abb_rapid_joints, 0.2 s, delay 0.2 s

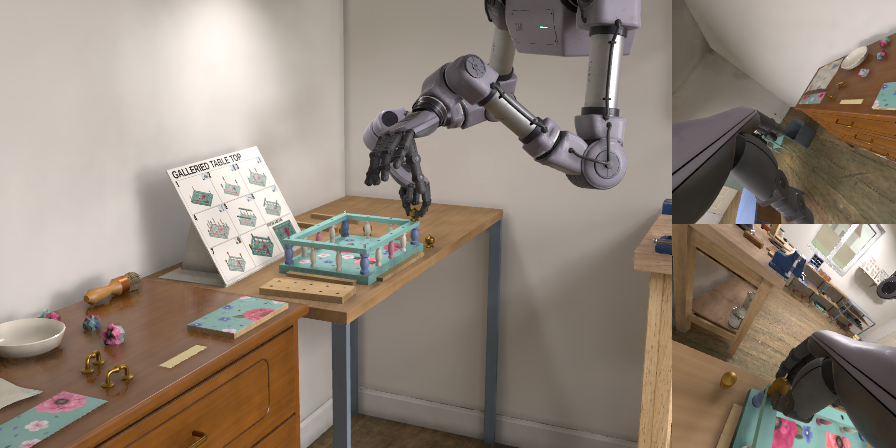R joints -17 34 104 65 -103 -117, 221 -368 109, 0 0 -100, -61 79 0, 17, tips 15 31 124, 22 63 125, 5 62 124, -11 40 63, -27 38 57. L joints 0 8 130 155 87 -164, 466 288 315, 12 34 -93, -88 -40 -26, 96, tips 15 12 123, 26 -105 124, 5 -106 125, -16 -106 122, -40 -102 103. Torso joints 667. Base. Camera 910 1766 604, -21 -95 -23, -98 22 -1
T_ROB_R: MoveAbsJ [-16.6,34.1,104.2,65.4,-103.4,-117.2], vmax, fine, tool0;
T_ROB_R: g_MoveTo 16.8;
T_ROB_R: Set_thumb [15.0,30.8,123.6];
T_ROB_R: Set_index [21.9,63.1,124.8];
T_ROB_R: Set_middle [5.0,62.0,124.4];
T_ROB_R: Set_ring [-11.3,39.8,63.4];
T_ROB_R: Set_little [-27.1,37.5,57.1];
T_ROB_L: MoveAbsJ [0.0,8.0,130.0,154.9,86.8,-164.1], vmax, fine, tool0;
T_ROB_L: g_MoveTo 96.0;
T_ROB_L: Set_thumb [15.0,12.0,123.1];
T_ROB_L: Set_index [25.9,-105.4,124.4];
T_ROB_L: Set_middle [5.0,-106.2,125.3];
T_ROB_L: Set_ring [-16.1,-106.3,121.7];
T_ROB_L: Set_little [-39.7,-102.0,103.2];
Set_torso [667.1];
Set_base [0.0,0.0,0.0];

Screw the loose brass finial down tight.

T_ROB_R: MoveAbsJ [-25.8,43.6,107.3,77.5,-78.8,-96.4], vmax, fine, tool0;
T_ROB_R: g_MoveTo 1.8;
T_ROB_R: Set_thumb [20.2,69.0,104.2];
T_ROB_R: Set_index [19.9,42.1,116.8];
T_ROB_R: Set_middle [5.0,43.6,114.9];
T_ROB_R: Set_ring [-11.4,40.0,58.7];
T_ROB_R: Set_little [-27.1,37.5,54.4];
T_ROB_L: MoveAbsJ [0.1,8.1,130.0,155.0,86.9,-164.0], vmax, fine, tool0;
Set_base [0.1,-0.2,0.0];
